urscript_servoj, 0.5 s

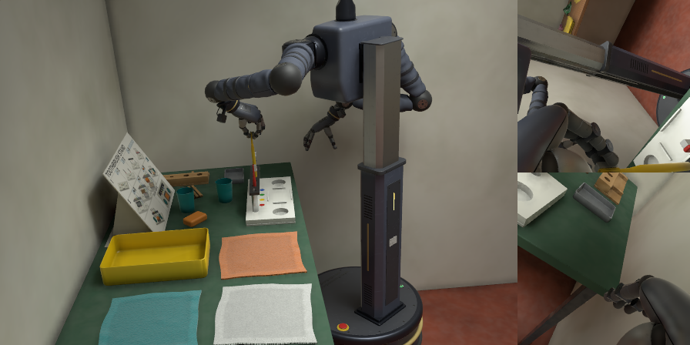R joints -21 29 -40 132 4 -60 4, 249 -60 79, 0 0 -100, 71 70 0, 96, tips 15 -12 123, 21 106 124, 4 106 125, -13 107 122, -28 104 102. L joints 89 132 -105 128 124 -90 -149, 149 392 281, 34 -30 -89, 67 74 0, 6, tips 14 -35 125, 23 -53 124, 7 -59 126, -10 -42 57, -22 -41 52. Torso joints 834. Base. Camera -1300 1572 906, 71 -59 -38, -66 -75 -7
servoj([-0.3674, 0.5096, -0.6986, 2.3082, 0.0730, -1.0545, 0.0750]) # right
rq_move(0) # right
set_thumb([0.015, -0.012, 0.123]) # right
set_index([0.021, 0.106, 0.124]) # right
set_middle([0.004, 0.106, 0.125]) # right
set_ring([-0.013, 0.107, 0.122]) # right
set_little([-0.028, 0.104, 0.102]) # right
servoj([1.5449, 2.3042, -1.8247, 2.2377, 2.1570, -1.5771, -2.6006]) # left
rq_move(240) # left
set_thumb([0.014, -0.035, 0.125]) # left
set_index([0.023, -0.053, 0.124]) # left
set_middle([0.007, -0.059, 0.126]) # left
set_ring([-0.010, -0.042, 0.057]) # left
set_little([-0.022, -0.041, 0.052]) # left
set_torso([0.834])
set_base([0.000, 0.000, 0.0000])

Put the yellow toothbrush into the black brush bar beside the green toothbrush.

servoj([1.5335, 2.2557, -1.8551, 2.2289, 2.1026, -1.5713, -2.6391]) # left
rq_move(255) # left
set_thumb([0.014, -0.042, 0.123]) # left
set_middle([0.006, -0.052, 0.123]) # left
set_little([-0.022, -0.041, 0.053]) # left
